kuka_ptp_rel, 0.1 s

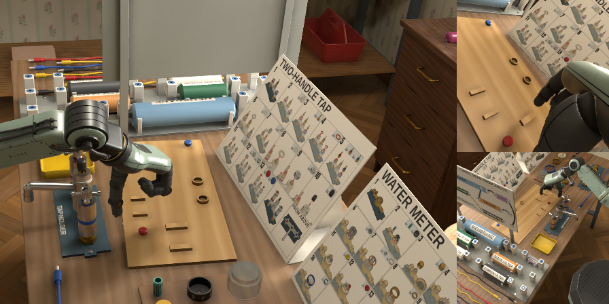R joints 1 5 104 23 -79 -36, 580 87 103, 2 2 -100, 80 60 3, 62, tips 20 1 149, 20 111 150, 8 53 89, -13 49 80. Torso joints 757. Base. Camera 620 -978 929, 10 83 -55, 99 -6 9

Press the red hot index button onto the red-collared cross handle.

PTP_REL {A1 -0.49, A2 -0.44, A3 -1.96, A4 -0.92, A5 3.11, A6 1.08}
GRIP(38.3)
SET_thumb({thumb_x 0.0, thumb_y -1.1, thumb_z -0.5})
SET_index({index_x 0.0, index_y 1.1, index_z -0.4})
SET_middle({middle_x 0.0, middle_y 0.1, middle_z 0.9})
